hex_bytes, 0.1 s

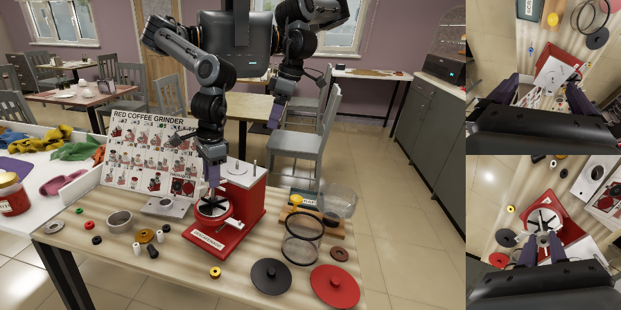R -55 385 575, 0 100 0, -45 0 89, 26. L 128 246 700, -20 98 6, -29 0 -96, 94. Base. Camera 1344, 0 47 88, 100 -1 0

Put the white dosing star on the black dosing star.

7FF800829800800800C79800800800800800800000800800800
